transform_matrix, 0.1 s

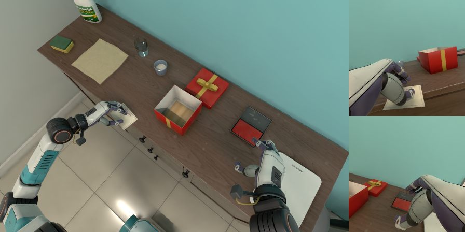R 581 -62 984, 24 49 -84, 97 -6 24, 70, tips 15 5 122, 21 90 123, 4 90 123, -13 90 119, -28 91 104. L 457 387 840, 45 -46 -77, -89 -15 -43, 21, tips 15 -30 122, 21 -65 123, 4 -66 123, -13 -68 119, -27 -70 108. Camera 376 10 1552, 27 27 -92, 62 -78 -5
right matrix: -0.064 0.969 0.237 0.581 0.868 -0.064 0.493 -0.062 0.493 0.237 -0.837 0.984; gripper: 0.070; thumb: 0.015 0.005 0.122; index: 0.021 0.090 0.123; middle: 0.004 0.090 0.123; ring: -0.013 0.090 0.119; little: -0.028 0.091 0.104
left matrix: -0.086 -0.890 0.449 0.457 -0.876 -0.147 -0.459 0.387 0.474 -0.433 -0.767 0.840; gripper: 0.021; thumb: 0.015 -0.030 0.122; index: 0.021 -0.065 0.123; middle: 0.004 -0.066 0.123; ring: -0.013 -0.068 0.119; little: -0.027 -0.070 0.108

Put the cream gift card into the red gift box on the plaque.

right matrix: -0.064 0.969 0.238 0.581 0.868 -0.064 0.493 -0.062 0.493 0.238 -0.837 0.984; thumb: 0.015 0.004 0.122; ring: -0.012 0.091 0.119
left matrix: -0.128 -0.823 0.553 0.448 -0.909 -0.126 -0.398 0.393 0.397 -0.554 -0.732 0.839; gripper: 0.024; thumb: 0.015 -0.028 0.122; index: 0.021 -0.067 0.123; middle: 0.004 -0.067 0.123
